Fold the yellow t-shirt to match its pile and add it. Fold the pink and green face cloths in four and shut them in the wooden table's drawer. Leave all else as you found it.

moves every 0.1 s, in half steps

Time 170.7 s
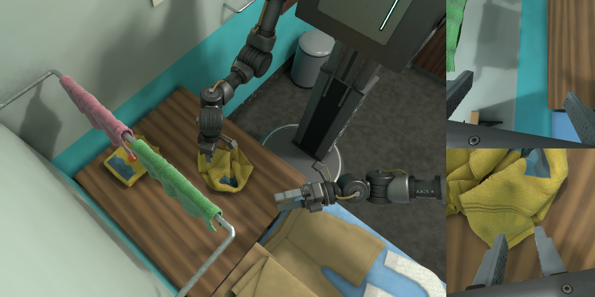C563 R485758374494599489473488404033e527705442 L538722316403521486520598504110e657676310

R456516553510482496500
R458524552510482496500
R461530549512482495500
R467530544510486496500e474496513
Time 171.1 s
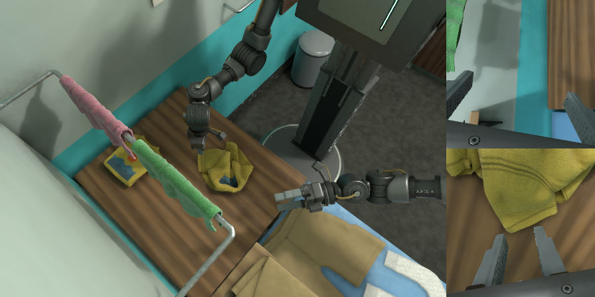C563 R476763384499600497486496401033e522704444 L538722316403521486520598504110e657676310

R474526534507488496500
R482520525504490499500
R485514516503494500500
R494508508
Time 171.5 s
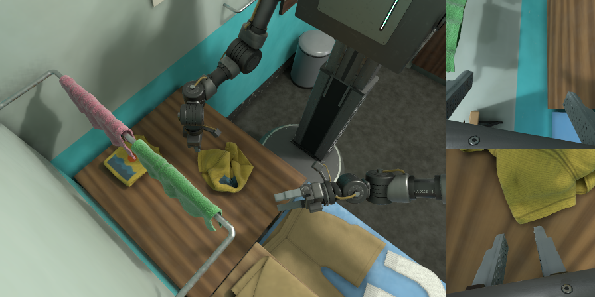C563 R472767389500600500492500400033e518703446 L538722316403521486520598504110e657676310

R498502504
hold
hold
R501500499500498500500 L500502503504500499460
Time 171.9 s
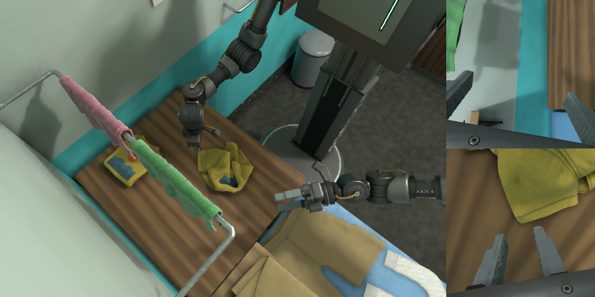C563 R473767389500600500492500400033e517703447 L538722316403521486521598504110e657676310

L500506506507498496460
R500502500 L499510511510496493460
R500502500500498500500 L499512514513496494460
R501502499500496500500 L498516518517496492460
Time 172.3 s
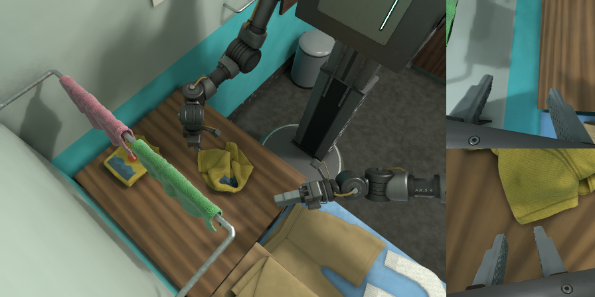C563 R473768389500600500494500400033e517703447 L538724318405526486525596513059e657676310

R503502497 L497522524522494491470
R504504499499496499500 L496526531525494489500
R503504500499496499500 L492528536528492486500
R503504500500496500500 L491530538529492485500
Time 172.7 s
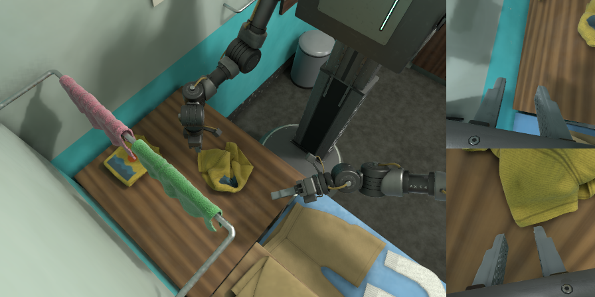C563 R473768389500600499497499400033e517703447 L537730325408537487532589532036e655678311

R501504499500496500500 L489532542530492486500
R503506497497494500500 L488532546530492486500
L488532549529492485500
R503504500500496500500 L486532550529494485500e467510505
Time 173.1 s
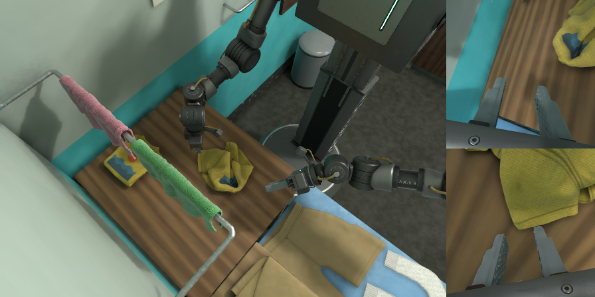C563 R474769388500600498500498400033e517703447 L534737334413549491538576552036e650681313

R503504500500494500500 L486532550530492486500e466510507
R504506499 L485534552528490486500
R504504499500496500500 L483534553528490486500
R503504500500496500500 L483534556526488484500
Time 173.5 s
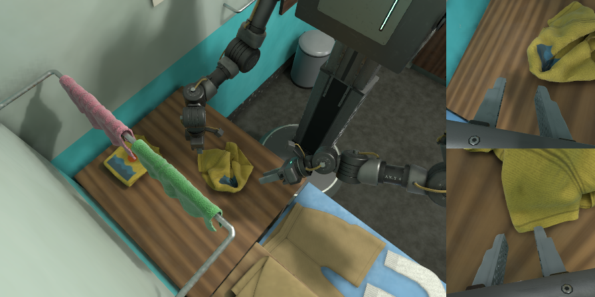C563 R475770388500600498503498400033e516703448 L531744345420559496541559570036e643685316

R501504499497494500500 L480536558525484483500
R503504497 L477536561522482483500
R503504500500496500500 L475538565522482483500
R501504499500496500500 L472538571522484483500
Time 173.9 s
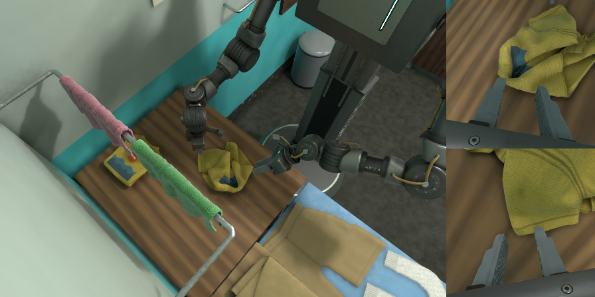C563 R475771388501600498507498400033e516703448 L526752359428569498537541583036e633691324

R503504497500494500500 L471538575524484481500e441528551
R503504497 L469538576525484483500e440526556
R503504500497496500500 L466536576523484484500
R503504500497496500500 L466538579522484483500
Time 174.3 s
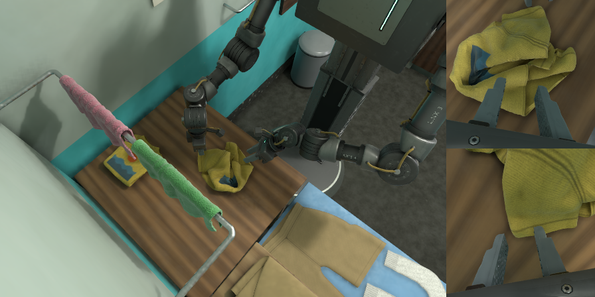C563 R476772388501600496510496401033e516703448 L519760375437578503531522593036e622697337

R503504500500494500500 L468536578521484484500
R503504497500496500500 L469532571518486487500
R503504497500496500500 L473528559516488488500
L477524553515490489500
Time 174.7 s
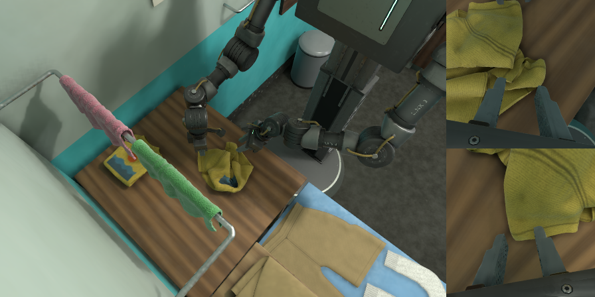C563 R476773387501600497513497401033e515703449 L513767390445583507522506597036e612701352

R501500499499498499500 L482518543512492492500
R503500500499498499500 L487514533509494495500
R503502500 L489510523504496496500
L494504511
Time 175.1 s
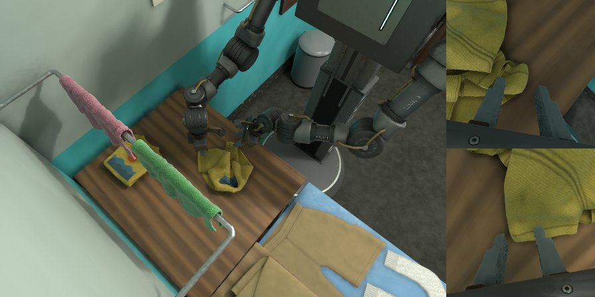C563 R477774387501600496514496401033e515703449 L510770396448585510519500598036e607702360

hold
L501500499
hold
L500500500
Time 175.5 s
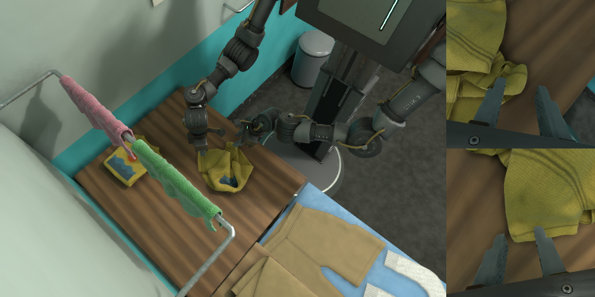C563 R477774387501600496514496401033e515703449 L510770396448585510519500598036e606702360

R500502500 L496504501
R500506500 L491506502
R500512500499500501500 L489512502
R500514500 L487516504
